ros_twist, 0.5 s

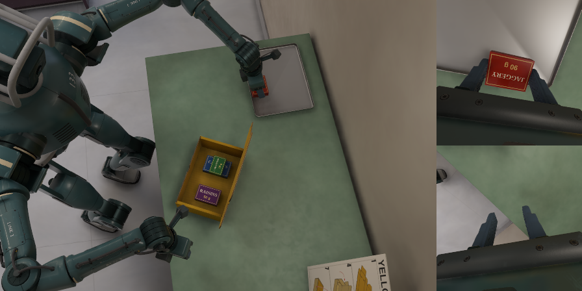R 527 -259 965, 17 0 -99, 99 1 17, 45. L 583 370 848, 21 11 -97, 47 -88 1, 69. Base. Camera 710 -394 2215, -13 35 -93, 95 31 -2

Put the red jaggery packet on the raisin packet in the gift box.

right_twist: {linear: {x: 0.000, y: 0.000, z: 0.000}, angular: {x: 0.00, y: 0.00, z: 0.00}}
right_gripper: {position: 0.045}
left_twist: {linear: {x: -0.079, y: -0.200, z: 0.092}, angular: {x: 0.01, y: 0.01, z: -0.27}}
left_gripper: {position: 0.064}
cmd_vel: {linear: {x: 0.000, y: 0.000}, angular: {z: 0.000}}
